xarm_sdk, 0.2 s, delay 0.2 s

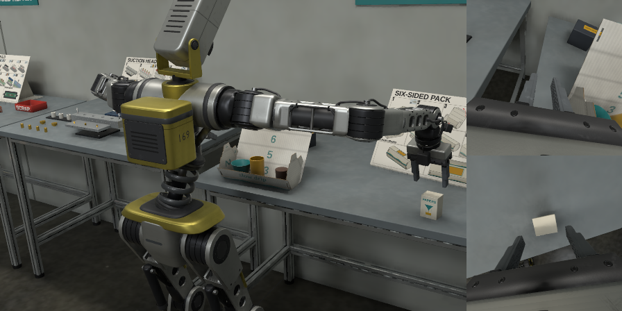R 409 -598 923, 26 -4 -97, -15 -99 0, 74. L 462 231 934, 86 1 -50, 1 -100 0, 26. Base. Camera -1103 -960 1545, 77 54 -33, 55 -83 -6
right.set_servo_cartesian([409.1, -597.6, 922.7, -180.0, -15.1, -8.5])
right.set_gripper_position(574)
left.set_servo_cartesian([461.9, 231.1, 934.5, 179.9, -59.7, 0.6])
left.set_gripper_position(202)
base.move(0.0, 0.0, 0.0)

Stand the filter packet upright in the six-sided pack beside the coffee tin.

right.set_servo_cartesian([421.7, -601.8, 861.4, -179.9, -15.0, -8.0])
left.set_servo_cartesian([461.9, 230.9, 934.5, 179.9, -59.7, 0.5])
